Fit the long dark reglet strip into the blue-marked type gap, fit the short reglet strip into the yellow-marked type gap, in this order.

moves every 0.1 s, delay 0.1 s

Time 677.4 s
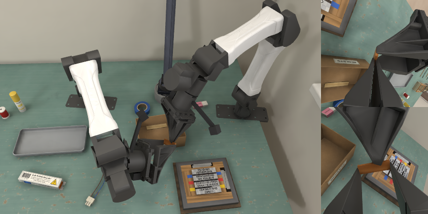C550 R509667352578550536560454434050 L511665354454583470426445461003

R498492497499500498513
R494491495
R489491491499501499500
R481491486500503500500
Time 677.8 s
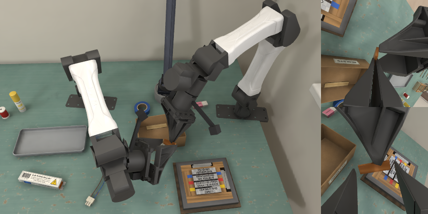C550 R508666352578550536560454435065 L511665354454583470426445461003

R473491481500504501500 L499499498501500501500
R467495475500507501500 L501500496503497502500
R465499472500510501500 L505502493507493502500
R470504476500509500500 L510503489512488503500
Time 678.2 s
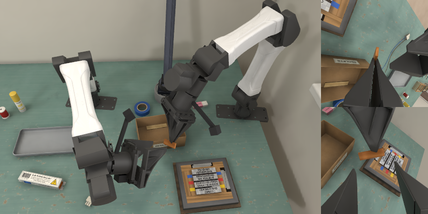C550 R500662346580551532557453432065 L511665353454584471427445459003

R477506482500507500500 L514505486517484504500
R487506489 L516506484520481505500
L517508484521480506500
L518509485521479506500
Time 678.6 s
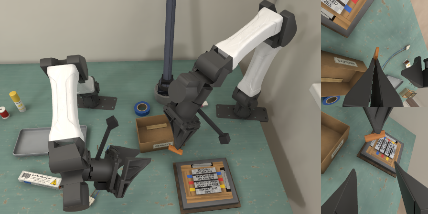C550 R491662340583551524550453427065 L516667349455587478438452437003

L518510486521479506500
L518510486521479507500
L518510486521479508500
L518510486521478508500
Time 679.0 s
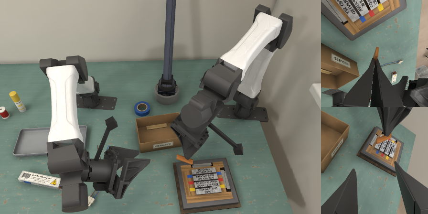C550 R491662340583551524549453427065 L523671343453588489461469413003

L517511485521478508500
L516512485520479508500
L517513486520479509500
L516512487519479509500
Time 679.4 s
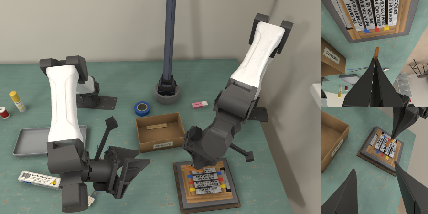C550 R491662340583551524549453427065 L529676338447585498488490401003

L515511487518480509500
L511509489514485508500
L507506491510490506500
L503503494505494504500
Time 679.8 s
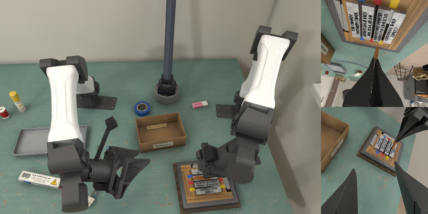C550 R491662340583551524549453427065 L535680333439579502512512401003

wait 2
L499500498501499501500
hold
L499501498
L500509499501499500500
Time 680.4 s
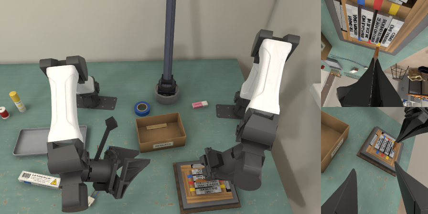C550 R491662340583551524549453427065 L536681332437578502516516403003

L500517501501500498500
L500523502502500497500
L501524503
L500521503502500498500
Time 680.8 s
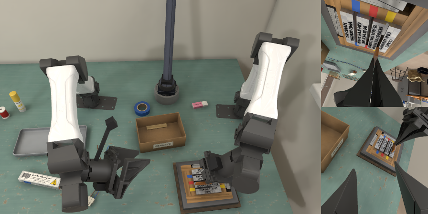C550 R491662340583551524549453427065 L536685332438579502516516403003

L500517502
L500511498500500498500
L500506494499500499500
L501506492
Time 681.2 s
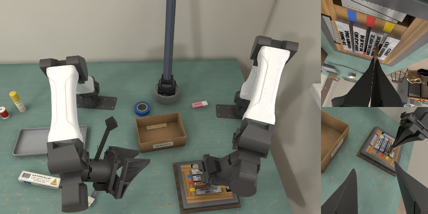C550 R491662340583551524549453427065 L536689332439579503516516403003

L502507492499500498500
L502506493498500498500
L503506494496500498500
L502506497494500498500
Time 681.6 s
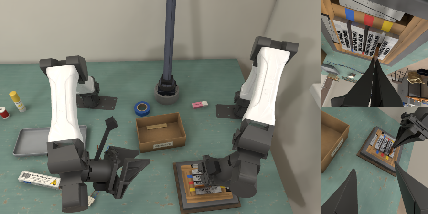C550 R491662340583551524549453427065 L536689331439579502517515403003

L501506501492500499500
L501503501491500499500
L501502501492500498500
hold
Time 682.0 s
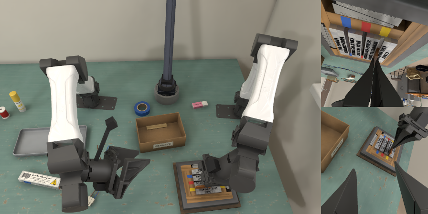C550 R491662340583551524549453427065 L536691332439579497516509402003

hold
hold
L500499500498500500500
L500501501
L501502501
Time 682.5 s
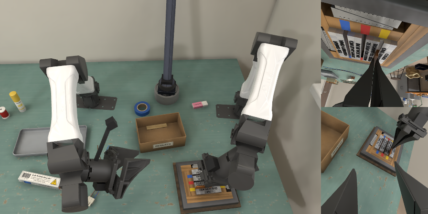C550 R491662340583551524549453427065 L536691332439579495516506401003

L504502502498500499500
L508502505500500498500
L512504508502499496500
L511506507504499494500
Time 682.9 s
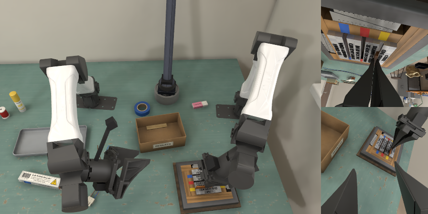C550 R491662340583551523549453427065 L537692332440579494516505401003

L510507505504499492500
L508507504504499491500
L506506504504499490500
L504505503
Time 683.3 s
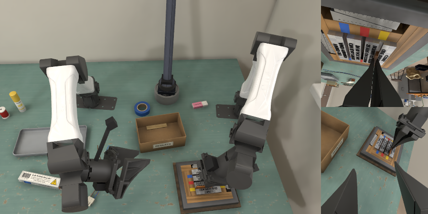C550 R491662340583551524549453427065 L537692332442582495515505401003

L503504502503499493500
L503504502
L503504501
hold
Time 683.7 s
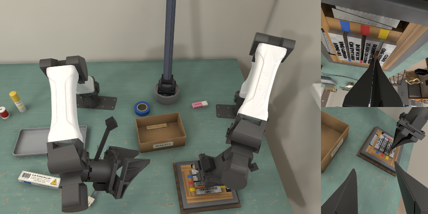C550 R491662340583551523549453427065 L537692332446584495516505401003

hold
L503503501501499498511
L502501500
hold
L502500500500499498500
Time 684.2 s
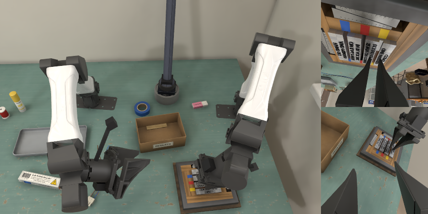C550 R491662340583551523549453427065 L537692332446584496516505401014

hold
L501498499
L501489499499500499500
L501478498498500499503
L503467497
L507459497497500499517
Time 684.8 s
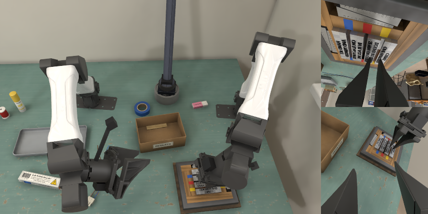C550 R491662340583551523549453427065 L537690332447584496516506401015

L516455499497500497500
L526454501497500495507
L530458502498499495500
L526465503498500496500
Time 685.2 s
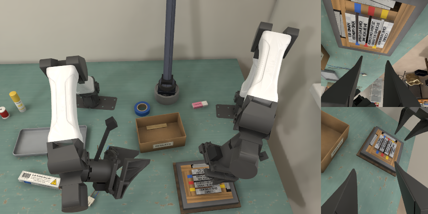C550 R491662340583551523549453427065 L542676332449586496516504401039

L517477502499500497500
hold
hold
hold
